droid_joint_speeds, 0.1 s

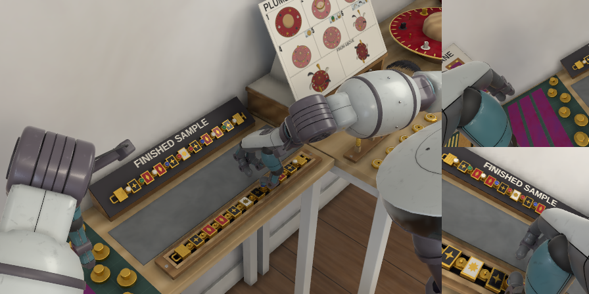R joints 112 62 -74 132 -128 79 -105, 667 -179 814, 1 11 -99, 100 -4 0, 12, tips 24 36 133, 26 81 135, 8 54 93. L joints 129 69 -54 123 80 -97 49, 642 322 1079, 0 0 -100, -100 0 0, 119, tips 22 14 152, 30 -130 154, 6 -130 154. Torso joints 241. Base. Camera 72 514 1689, 55 -53 -64, -73 -69 -5

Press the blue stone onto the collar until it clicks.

[-0.08, 0.00, -0.04, 0.00, -0.09, -0.05, 0.02, 0.90, 0.000, 0.000, 0.000, 0.000, 0.000, 0.000, 0.000, 0.000, 0.000, -0.01, -0.02, -0.01, -0.02, -0.01, 0.00, -0.01, 0.00, 0.000, 0.000, 0.000, 0.000, 0.000, 0.000, 0.000, 0.000, 0.000, 0.000, 0.000, 0.000, 0.00]
